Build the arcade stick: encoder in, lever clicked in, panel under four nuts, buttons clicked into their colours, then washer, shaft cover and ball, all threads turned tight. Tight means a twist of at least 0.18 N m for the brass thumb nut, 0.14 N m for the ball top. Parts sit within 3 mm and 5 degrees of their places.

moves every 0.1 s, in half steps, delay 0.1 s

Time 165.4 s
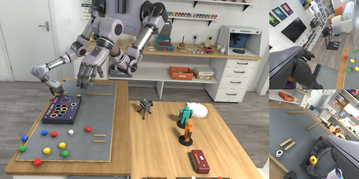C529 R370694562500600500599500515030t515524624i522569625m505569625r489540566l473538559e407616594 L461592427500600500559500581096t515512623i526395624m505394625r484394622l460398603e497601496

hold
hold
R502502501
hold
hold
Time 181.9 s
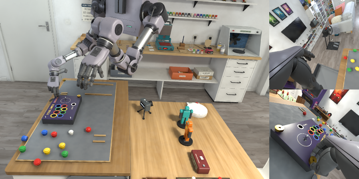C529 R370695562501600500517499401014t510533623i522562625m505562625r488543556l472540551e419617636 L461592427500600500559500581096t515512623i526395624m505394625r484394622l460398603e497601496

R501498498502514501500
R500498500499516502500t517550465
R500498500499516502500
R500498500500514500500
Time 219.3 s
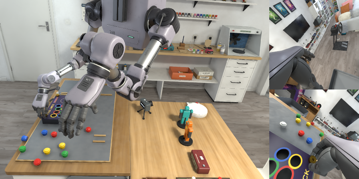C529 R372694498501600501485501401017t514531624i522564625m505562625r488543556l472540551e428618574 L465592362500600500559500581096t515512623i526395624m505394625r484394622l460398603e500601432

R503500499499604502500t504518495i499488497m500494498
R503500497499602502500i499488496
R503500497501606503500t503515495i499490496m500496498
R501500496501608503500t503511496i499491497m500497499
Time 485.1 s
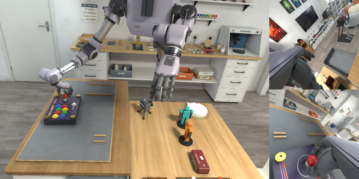C529 R389687548501600500576500565038t515520625i523573625m505573625r489540566l473538560e431612574 L529592413500600500541500591096t515512623i526395624m505394625r484394622l460398603e549601488

Rt500506499i500496500m500495500
R498498499499502502500t500505500
Rt500503500i500496500m500496500
R500500500500502500500t500501500i500501500m500499500
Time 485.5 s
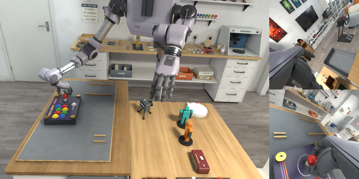C529 R388687548500600500576500565030t515524624i522569625m505569626r489540566l473538560e431612574 L529592413500600500541500591096t515512623i526395624m505394625r484394622l460398603e549601488

Rt501505499i500499500m500497499r500500498l500500498
R500500500500502500500r500500497
R500500500500506500500t500506499i500497500m500496499r500500497l500500497
R500500500500524500500m500495499r500500497
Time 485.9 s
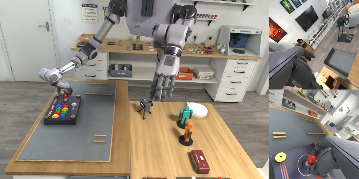C529 R388687548500600500578500563029t515525624i522569625m505569625r489540563l473538557e431612574 L529592413500600500541500591096t515512623i526395624m505394625r484394622l460398603e549601488

R500500500500546500500r500500497l500500498
R499500502500576500500t501506499i500497499r500500497l500500498
R499500502500598500500r500501498l500500498
R499500502498608499500
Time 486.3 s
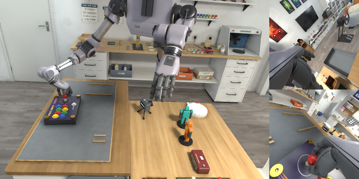C529 R389687548499600500597501525028t514525624i522569625m505568626r489540560l473538555e427610578 L529591413500600500541500591096t515512623i526395624m505394625r484394622l460398603e549601488

R499500502498608499500r500501499l500501499
R499498502498612499500
R500498500498612499500
R502500501498608499500
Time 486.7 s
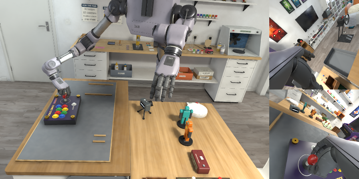C529 R389687548499600501579501439028t514525624i522569625m505568626r488541558l473539554e422604607 L529592413500600500541500591096t515512623i526395624m505394625r484394622l460398603e549601488

R502500501498610499500
R501500503497602501500
R501500503497594501500
R500500500497588501500
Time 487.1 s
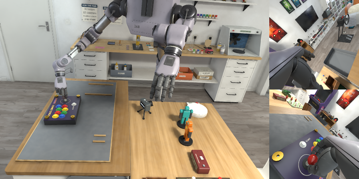C529 R389687548500600502523501403028t515525624i522569625m505568626r488541558l473539554e424599623 L529591413500600500541500591096t515512623i526395624m505394625r484394622l460398603e549601488

R500500500497582501500
R503500499499580502500
R503498499499580504500
R501498498499584504500
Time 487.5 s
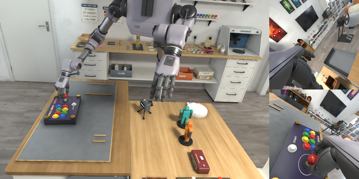C529 R389687548501600501456501410028t515525624i522569625m505568626r488541558l473539554e440605631 L529591413500600500541500591096t515512623i526395624m505394625r484394622l460398603e549601488

R501500498499586502500
R501500498499596502500
R501500498501604503500
R501500498501610503500
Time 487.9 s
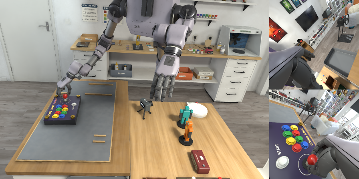C529 R389687548501600500413501451028t515525624i522569625m505568626r488541558l473539554e450612627 L529592413500600500541500591096t515512623i526395624m505394625r484394622l460398603e549601488

R499498497501610503500
R499498497501610503500
R499498497502612501500
R498498499504610501500
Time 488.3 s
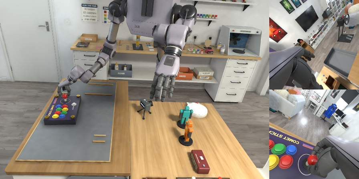C529 R389687548500600499405501530028t515525624i522569625m505568626r488541558l473539554e459622609 L529592413500600500541500591096t515512623i526395624m505394625r484394622l460398603e549601488

R498498499504610501500
R499498497503610499500
R498498499503610499500
R498498499503610499500t502507499i500498500l500501499
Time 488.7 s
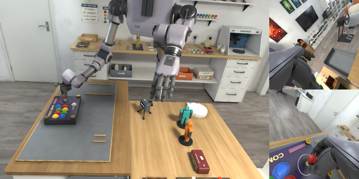C529 R389687548500600499466501594028t514525624i522569625m505568626r488541558l473539554e451622583 L529592413500600500541500591096t515512623i526395624m505394625r484394622l460398603e549601488

R500498500503606499500
R498496499503588499500
R500496500503560499500
R500498500501532498500
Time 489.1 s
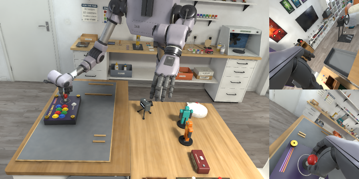C529 R389687547500600500525500597028t515525624i522569625m505568626r488541558l472540553e442618575 L529592413500600500541500591096t515512623i526395624m505394625r484394622l460398603e549601488

hold
hold
Rt501504499m500497499
R497498501500498500500t500501500i500499500m500499500
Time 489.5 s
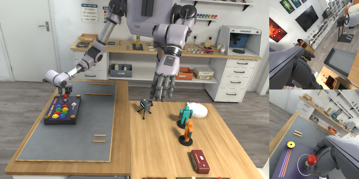C529 R389687547500600500533500594028t515525624i522569625m505568626r488541558l472540553e440617573 L529592413500600500541500591096t515512623i526395624m505394625r484394622l460398603e549601488

Rt500499500i500501500m500501500
R500498500500490500500
R500498500499454502500t500499500i500501500m500501500
R500502500499414502500t500499500i500502500m500501500
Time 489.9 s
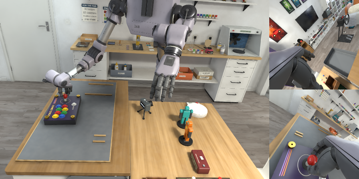C529 R388687548500600500518500598032t515524625i523570625m505570626r488541558l472540553e442618575 L529591413500600500541500591096t515512623i526395624m505394625r484394622l460398603e549601488

R503502499500394500500t500497500i500504500m500503500
R503500499500392500500t500496500i500503500
R502500501499390502500t500497500i500501500m500503500r500499502l500499502
R502502501499390502500t500499500m500501499r500499505l500499504
